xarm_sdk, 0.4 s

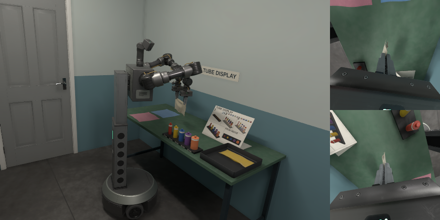R 472 -95 1082, 0 0 -100, -100 -1 0, 3. L 470 115 1082, 0 0 -100, 100 1 0, 3. Base. Camera -391 -1957 1636, 32 90 -30, 95 -32 7
right.set_servo_cartesian([471.7, -94.8, 1081.8, 179.8, 0.0, -89.5])
right.set_gripper_position(21)
left.set_servo_cartesian([470.3, 114.8, 1081.6, 179.9, 0.0, 90.3])
left.set_gripper_position(21)
base.move(0.0, 0.0, 0.0)

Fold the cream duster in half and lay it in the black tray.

right.set_servo_cartesian([471.1, -96.8, 1081.6, 179.8, 0.0, -90.0])
right.set_gripper_position(31)
left.set_servo_cartesian([470.0, 114.2, 1081.8, 179.9, -0.1, 90.3])
left.set_gripper_position(39)
base.move(0.0, 0.0, -12.5)
